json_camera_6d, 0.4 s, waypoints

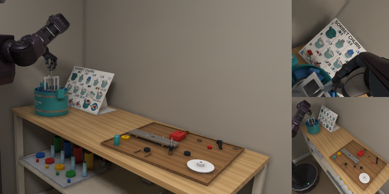R -597 -177 1754, -1 96 28, 52 -23 82, 0, tips 13 34 104, 20 43 105, 5 49 105, -9 36 47, -18 35 42. Base. Camera 547, 7 -97 -22
{"arm": {"position": [-0.597, -0.177, 1.754], "rotation": [-0.854, -0.151, 0.497, 0.520, -0.232, 0.822], "gripper": 0.000, "thumb": [0.013, 0.034, 0.104], "index": [0.020, 0.043, 0.105], "middle": [0.005, 0.049, 0.105], "ring": [-0.009, 0.036, 0.047], "little": [-0.018, 0.035, 0.042]}, "base": [0.000, 0.000, 0.000]}

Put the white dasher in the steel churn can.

{"arm": {"position": [-0.600, -0.132, 1.764], "rotation": [-0.858, -0.154, 0.489, 0.513, -0.238, 0.825], "gripper": 0.000, "thumb": [0.012, 0.045, 0.100], "index": [0.020, 0.042, 0.105], "middle": [0.004, 0.038, 0.100], "ring": [-0.009, 0.035, 0.047], "little": [-0.018, 0.035, 0.042]}, "base": [0.000, 0.000, 0.000]}
